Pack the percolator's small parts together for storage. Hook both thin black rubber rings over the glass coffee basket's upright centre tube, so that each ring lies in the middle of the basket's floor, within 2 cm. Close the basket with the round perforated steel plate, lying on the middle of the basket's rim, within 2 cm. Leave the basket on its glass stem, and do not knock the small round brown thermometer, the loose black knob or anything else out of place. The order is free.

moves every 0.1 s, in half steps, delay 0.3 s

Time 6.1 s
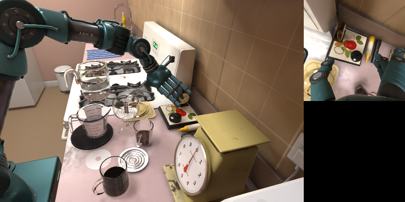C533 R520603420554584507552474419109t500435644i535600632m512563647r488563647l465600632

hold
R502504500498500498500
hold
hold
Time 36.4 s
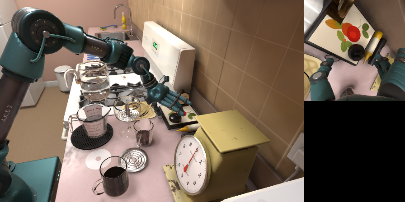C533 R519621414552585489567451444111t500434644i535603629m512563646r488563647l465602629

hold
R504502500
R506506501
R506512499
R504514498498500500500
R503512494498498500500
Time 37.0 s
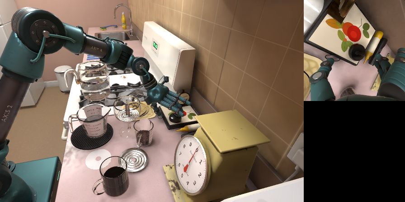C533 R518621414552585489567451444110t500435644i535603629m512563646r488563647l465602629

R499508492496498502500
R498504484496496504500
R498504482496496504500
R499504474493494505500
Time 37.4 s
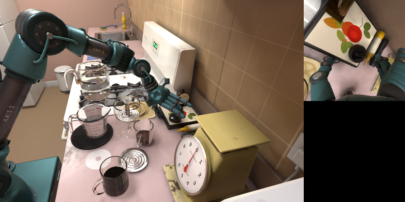C533 R519624414552585488568451445110t500435644i535603629m512563646r488563647l465602629

R501506470491490507500
R505504466487486509500
R509504467483482506500
R515502467477476506500
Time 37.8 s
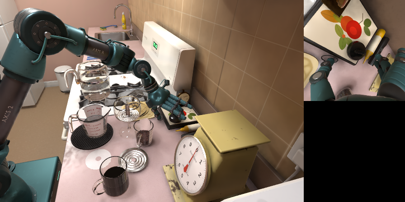C533 R519624410550586487571451449109t500435644i535603629m512563646r488563647l465602629

R520502466473472505500t500499501
R524502464476474504500
R526502462480480502500
R528502461482484500500
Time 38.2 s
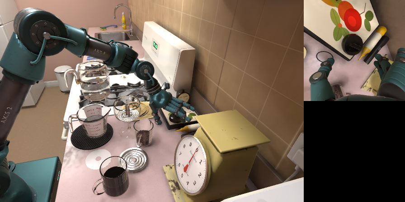C533 R521624404547587484579451463109t500435644i535603629m512563646r488563647l465602629

R528504459484488500500
R530506457486490499500
R530506457486490499500
R526506464488492499500
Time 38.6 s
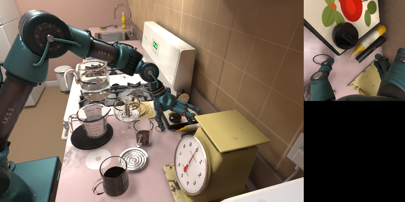C533 R525623397547586479585450483110t500434645i535603629m512563646r488563647l465602629

R519506472490494499500
R512506483494496497500t500500499
R505506492
hold
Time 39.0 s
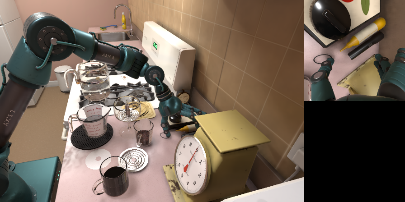C533 R530623390547585476586450492110t500434645i535603629m512563646r488563647l465602629

hold
hold
R502498496504502498500t500504500m500496500r500497500
R501490492510506499500t500507500m500493500r500493500
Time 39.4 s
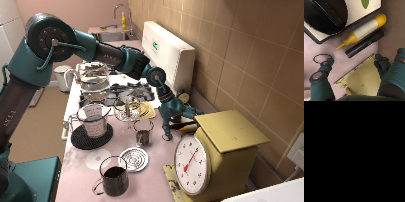C533 R532624387548584474586450495110t500435644i535603629m512563646r488563647l465602629

R497478488520516500500t500510500m500490500r500490500
R491472489530524503500t500511500m500489500r500489500
R484476494536530506500m500488500r500488500
R476484500539534510500t500507500m500488496r500488497
R467494509537538512500t500506501m500488492r500488493
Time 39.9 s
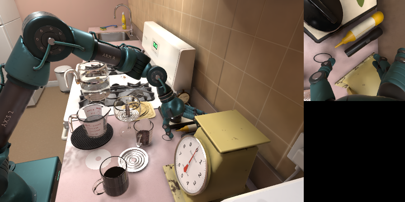C533 R532622385546586478586450487099t500439644i535603629m512557646r488557647l465602629

R461500510537540512500t500507501m500488488r500488489
R458504514533540513500t500509498m500490488r500489487
R460504514532540517500t500510494m500496493r500496493
R464510515528540521500t500511491m500497495r500497494
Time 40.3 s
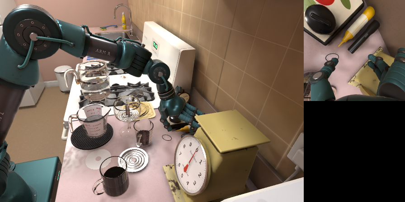C533 R527618386538592491581462455077t500447644i535603629m512541643r488542644l465602629

R469516509522542522500t500510489m500499498
R477522508516546526500t500508489r500498498
R486526503510548525500t500503494
R494530499504548524500t500502495
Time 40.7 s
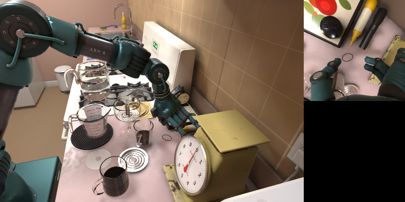C533 R519620389526596502567483428057t500457641i535603629m512532632r488533633l465602629

R498530498500544524500t500502497
R502524498498534518500t500501502i500499501m500498499r500498499l500499501
R502516498497522512500t500499501i500499500m500499500r500501500l500501500
R500508498497510506500t500500501m500499500r500499500
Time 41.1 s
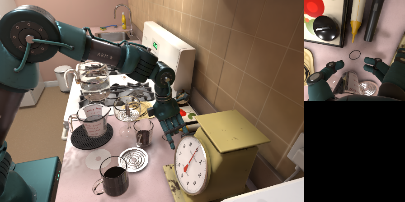C533 R515624390513599504545498410048t500465631i535603629m512531631r488531631l465602629

Rt500501498i500501499m500501500r500501500
Rm500501500
Rt500501499i500501500
hold
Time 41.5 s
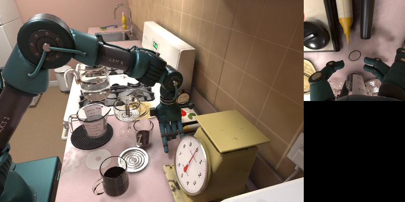C533 R515628389502600501524500403046t500466630i535601630m512530630r488531630l465603629

R500506500
R502516500498500500500
R502524500496500502500
R502524500496500502500
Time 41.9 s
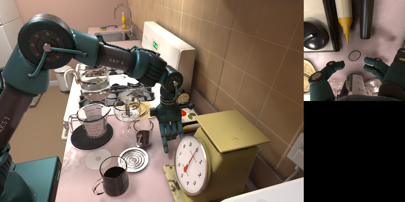C533 R515628389502600501524500403046t500467628i535603629m512531630r488531630l465603629

R500522500
R500520500
R500518500
R500518500
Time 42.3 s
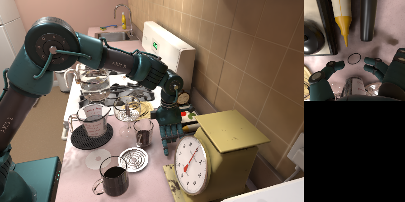C533 R515632389501600498524498403046t500467628i535603629m512531630r488531630l465603629

R500512500
R500508500
hold
Rr500500501
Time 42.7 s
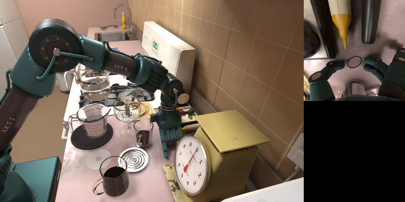C533 R515636389501600498524498403046t500467628i535603629m512531630r488531630l465603629

hold
Rt500503501m500499501r500499501
Rt500506501m500495501r500495501
Rt500510501m500492501r500492501
Rt500512500m500489500r500489500
Rt500511500m500489500r500489500
Rt500499500m500500499r500500499l500499501
Rt500499500i500497502m500500499r500501500l500496503
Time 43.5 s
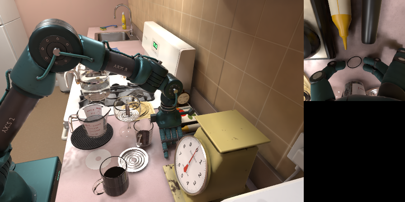C533 R515636389501600498524498403039t500470628i535603629m512528631r488528631l465603629

Rt500498500i500496504m500501500r500501500l500495504
Ri500495504m500499500r500499500l500495504
Ri500494505l500494505
Rt500500501m500498500r500498500l500494505
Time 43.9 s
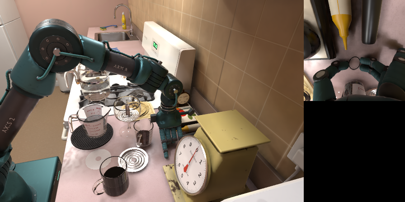C533 R515636389501600499524498403025t500477628i535603629m512521630r488521630l465603629

Ri500495504l500494505
Ri500496503l500495504
R500502502l500496503
R500496502t500501500m500499500r500499500l500497502
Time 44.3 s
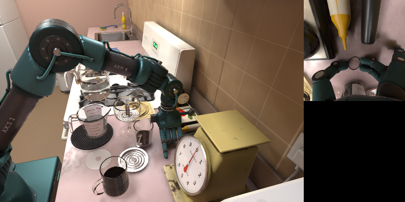C533 R516636389501600498524498403025t500477627i535598633m512520630r488520630l465598633

R498488502i500496503l500497502
R498484500t500502500m500498500l500497502
R500480500i500497502r500499500l500496503
R500476500r500499500
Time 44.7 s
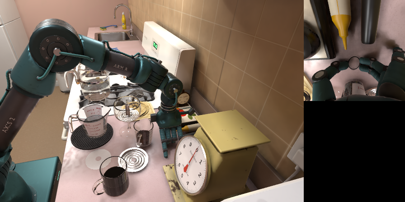C533 R515636389501600498524497403025t500477628i535596635m512519630r488519630l465596635

R500474500t500503501i500509492m500498501r500498501l500509493
R500472500t500501500i500510492m500500501r500500501l500510492
R500478500t500502500i500505496m500499500r500499500l500505496
R500488500t500502500i500504497m500499500r500499500l500504496
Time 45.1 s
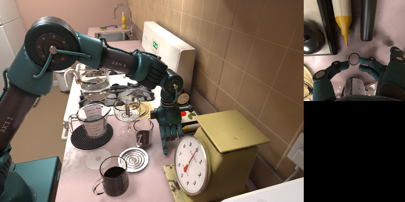C533 R515631389501600498524498403022t500478628i535592637m512518630r488518630l465592638

Ri500501500l500501499
Ri500502498l500503497
Ri500499500m500499500r500499500l500501500
Rt500499500i500502498m500502500r500501500l500501499
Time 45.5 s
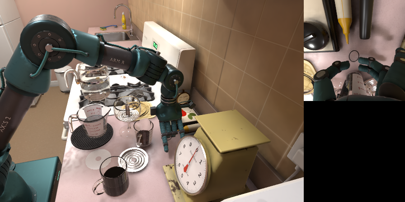C533 R515628389501600498524498403019t500480628i535601630m512517630r488517630l465600631

R500504500t500495500m500506500r500505500
R500510500t500492500i500504496m500509500r500509500
R498514500t500489500i500504496m500511500r500511500
R498516502
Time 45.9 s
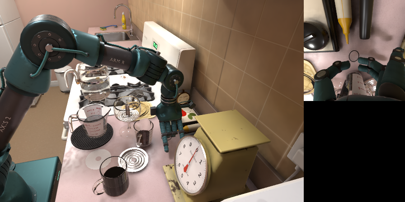C533 R515628389501600498524498403018t500480628i535599633m512517631r488517630l465602629

R498516502
R498516500
R500514500
R500514500
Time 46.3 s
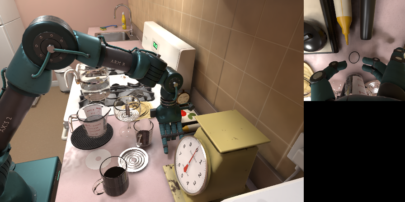C533 R515631389501600498524498403038t500472628i535600632m512528631r488528631l465602629

R500516500
R500516500
R500516500
R500514500
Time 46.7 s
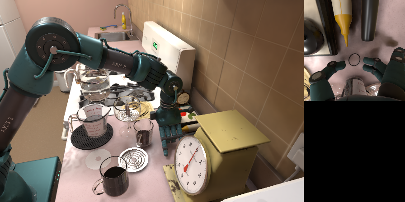C533 R515634389501600498524498403041t500469628i535600632m512529631r488529631l465602629

R500510500
hold
hold
Rt500504501i500503497m500497501r500498501
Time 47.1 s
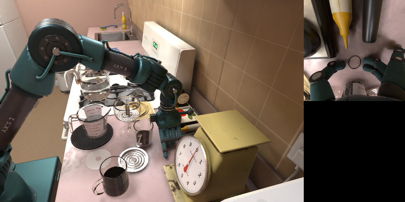C533 R515636389501600498524498403042t500469628i535600632m512529631r488529630l465602629

Rt500508501m500494501r500494501
Rt500511500m500491500r500491500
Rt500511500m500489500r500489500
Rt500509500m500495500r500495500
Rt500504501r500495500
Rt500495500i500503497m500499500r500499500
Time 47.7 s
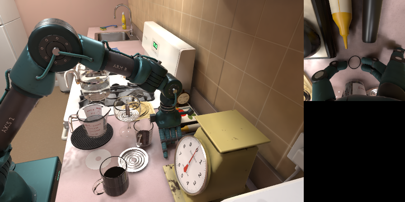C533 R515636389501600498524498403029t500475628i535599632m512523630r488523630l465602629

Rt500496500i500501499m500498500r500498500l500496503
Rt500497500i500499501m500497500r500497500l500495504
Ri500499501m500497500l500495504
Rt500500501i500498501m500497500l500496503
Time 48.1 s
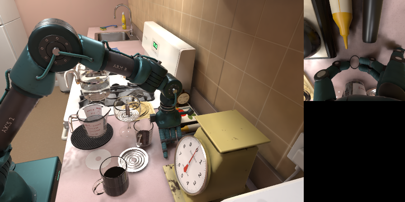C533 R515636389501600499524498403020t500480628i535599632m512519630r488518630l465602629

Rl500496503
hold
Ri500494504l500496503
hold
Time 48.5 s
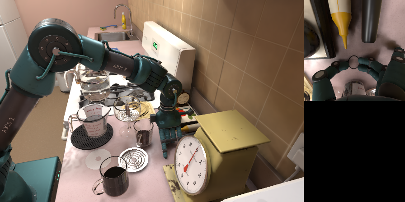C533 R515636389501600498524498403021t500477627i535598633m512517630r488516630l465598633

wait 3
R498504502
R498502502
hold
R500502502t500502500m500497499r500497499l500496503
